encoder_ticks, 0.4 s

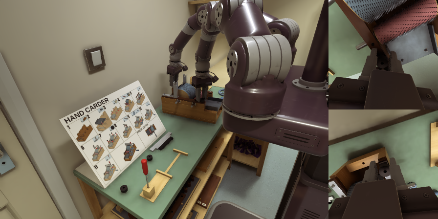R joints 14 66 9 59 0 37 -8, 605 -324 145, 14 -3 -99, -9 -100 2, 28. L joints -53 55 28 55 -1 41 19, 364 -216 139, 1 0 -100, -57 -82 -1, 27. Torso joints 820. Base. Camera -4 625 581, 52 -70 -48, -83 -56 -7
2203,2801,2155,2715,2047,2474,1951,28,1442,2670,2363,2678,2039,2518,2268,27,820,0,0,2048

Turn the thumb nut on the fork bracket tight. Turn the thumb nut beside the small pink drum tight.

2208,2737,2197,2796,2048,2416,1946,27,1429,2613,2406,2742,2037,2472,2281,27,820,0,0,2048
